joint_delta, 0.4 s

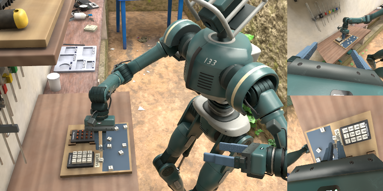R joints 56 16 -53 85 -123 88 -12, 531 -18 75, 16 32 -94, 90 -44 0, 14. L joints -5 59 52 109 125 -89 116, 355 388 357, 52 -80 -30, -82 -37 -44, 110. Torso joints 420. Base. Camera 766 733 900, -39 -70 -60, -88 47 3

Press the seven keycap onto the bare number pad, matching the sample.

R468516544526340545880495 L499499500500499500499500 B500500500
